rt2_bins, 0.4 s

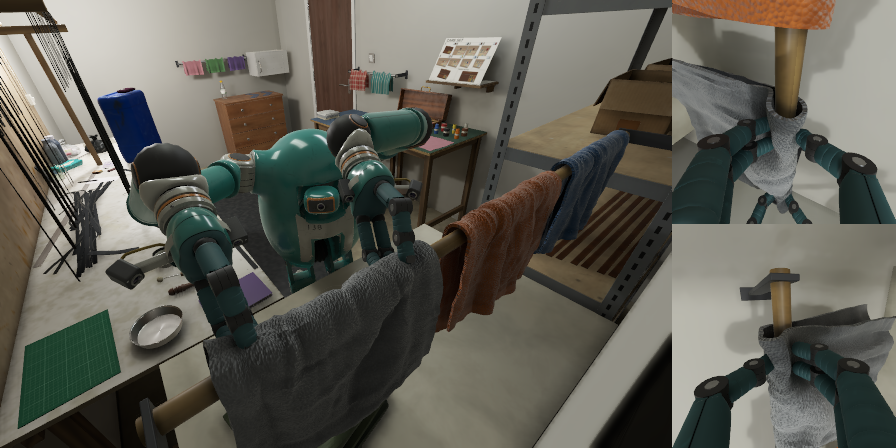R 754 -259 1327, 90 24 -38, -36 -11 -93, 15, tips 0 -15 144, 12 16 147, -12 16 146. L 708 -81 1325, 93 -12 -34, 35 10 93, 21, tips 0 20 145, 12 -19 148, -12 -17 147. Base. Camera 939 -230 1554, -80 26 -54, 34 94 -5

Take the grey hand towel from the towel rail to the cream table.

0 125 127 129 128 128 128 255 128 128 128 128 128 128 128 128 128 124 128 129 128 128 128 255 128 127 129 128 129 128 128 128 128 128 128 128
